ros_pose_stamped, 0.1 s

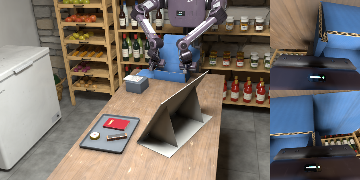R 395 -117 865, -56 1 -83, -3 -100 0, 2. L 403 107 865, -51 2 -86, -3 -100 -1, 9. Base. Camera 2254 529 1694, -81 -38 -45, -39 92 -6
right_pose: {position: {x: 0.3955, y: -0.1168, z: 0.8654}, orientation: {x: -0.957, y: 0.012, z: 0.291, w: 0.003}}
right_gripper: {position: 0.0024}
left_pose: {position: {x: 0.4026, y: 0.1069, z: 0.8648}, orientation: {x: -0.964, y: 0.012, z: 0.266, w: 0.007}}
left_gripper: {position: 0.0094}
base: {forward: 0.0000, left: 0.0000, turn_left: 0.000}

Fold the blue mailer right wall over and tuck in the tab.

right_pose: {position: {x: 0.4072, y: -0.1168, z: 0.8826}, orientation: {x: -0.958, y: 0.011, z: 0.287, w: 0.007}}
right_gripper: {position: 0.0254}
left_pose: {position: {x: 0.4012, y: 0.1062, z: 0.8629}, orientation: {x: -0.961, y: 0.006, z: 0.276, w: 0.004}}
left_gripper: {position: 0.0046}
